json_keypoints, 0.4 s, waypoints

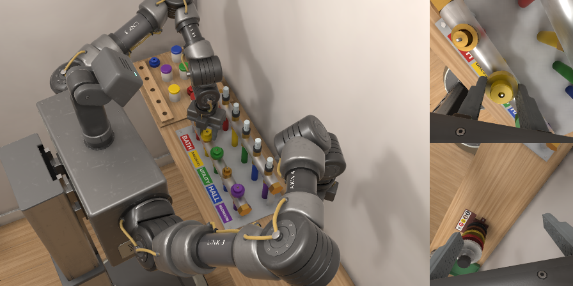R 405 -335 387, 0 0 -100, 76 65 0, 110. L 399 145 122, 0 0 -100, 60 -80 0, 40. Base. Camera -54 -722 1422, 28 51 -81, 87 -50 -1
{"right": {"points": [405.1, -335.0, 507.4, 355.3, -377.2, 387.5, 454.5, -293.2, 387.3]}, "left": {"points": [399.4, 145.3, 241.8, 417.3, 121.5, 121.8, 381.3, 168.9, 121.8]}, "base": [0.0, 0.0, 0.000]}

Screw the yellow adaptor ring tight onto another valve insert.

{"right": {"points": [405.5, -334.7, 506.7, 355.6, -376.9, 386.9, 454.8, -292.9, 386.5]}, "left": {"points": [399.5, 146.4, 240.6, 392.3, 122.2, 120.6, 406.4, 170.6, 120.6]}}
